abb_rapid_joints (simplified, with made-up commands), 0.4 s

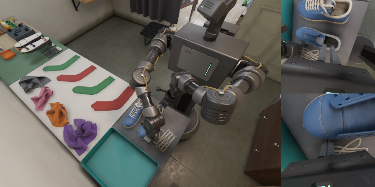R joints 88 -9 -114 60 -68 10 68, 563 13 17, 0 0 -100, -100 -6 0, 0. L joints 106 -5 -105 126 -67 -18 132, 383 -46 140, 27 -24 -93, -96 -7 -26, 14. Torso joints 719. Base. Camera 767 147 920, -41 -39 -83, -65 76 -4
T_ROB_R: MoveAbsJ [88.4,-9.2,-114.4,60.2,-68.2,10.3,68.3], v10, fine, tool0;
T_ROB_R: g_MoveTo 0.3;
T_ROB_L: MoveAbsJ [105.9,-5.2,-105.2,125.7,-66.6,-17.7,131.5], v10, fine, tool0;
T_ROB_L: g_MoveTo 13.9;
Set_torso [719.0];
Set_base [0.0,0.0,0.0];

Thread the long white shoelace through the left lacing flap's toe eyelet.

T_ROB_R: MoveAbsJ [89.6,-12.1,-119.6,54.5,-65.2,16.3,50.2], v60, fine, tool0;
T_ROB_R: g_MoveTo 0.0;
